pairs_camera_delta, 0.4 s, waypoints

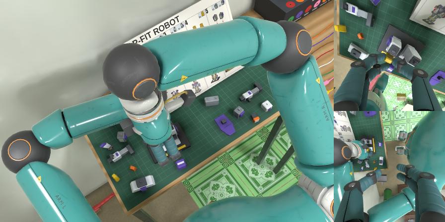R -14 66 559, 13 49 86, 47 73 -49, 32, tips 0 -26 146, 12 24 146, -12 24 147. L -21 89 870, 6 53 84, 64 -67 38, 7, tips 0 13 145, 12 -15 147, -12 -7 144. Base. Camera 898, -12 -47 -88

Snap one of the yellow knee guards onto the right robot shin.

R: position x=+1 y=+0 z=+0 rotation rx=-0.1 ry=+0.1 rz=-0.1 grip=+1 thumb thumb_x=+0 thumb_y=+1 thumb_z=-1 index index_x=+0 index_y=+0 index_z=+0 middle middle_x=+0 middle_y=-1 middle_z=+0 | L: position x=+1 y=+5 z=+9 rotation rx=-0.1 ry=-0.2 rz=+0.1 grip=-7 thumb thumb_x=+0 thumb_y=-7 thumb_z=-2 index index_x=+0 index_y=+12 index_z=-5 middle middle_x=+0 middle_y=-1 middle_z=-1 | base forward=+0 left=+0 turn_left=+0.0
